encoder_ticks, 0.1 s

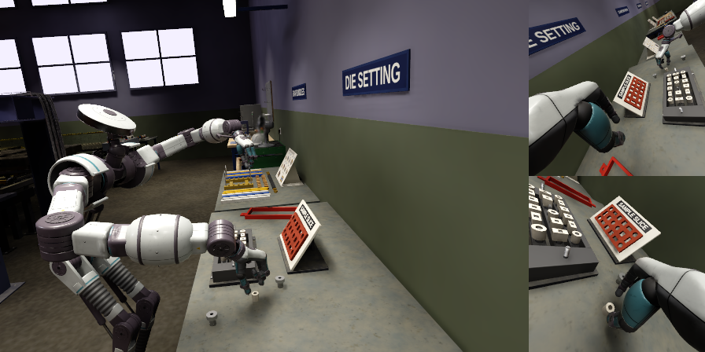R joints 105 60 -84 78 112 -53 -46, 826 -402 908, 3 3 -100, 61 79 5, 23, tips 21 28 153, 23 88 155, 9 54 93. L joints 151 74 -109 113 105 -50 -3, 684 296 1186, 15 -13 -98, -74 64 -20, 9, tips 21 -37 153, 24 -79 154, 9 -54 92. Torso joints 430. Base. Camera 1060 -1370 1497, -17 96 -22, 98 16 -8
3245,2735,1093,2931,3324,1446,1529,23,21,28,153,23,88,155,9,54,93,3761,2890,808,3338,3246,1484,2018,9,21,-37,153,24,-79,154,9,-54,92,430,0,0,2048

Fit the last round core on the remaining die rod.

3236,2732,1088,2927,3327,1458,1522,19,21,32,153,23,85,155,9,54,93,3761,2890,807,3338,3246,1484,2018,9,21,-38,153,24,-79,154,9,-55,93,430,0,0,2048
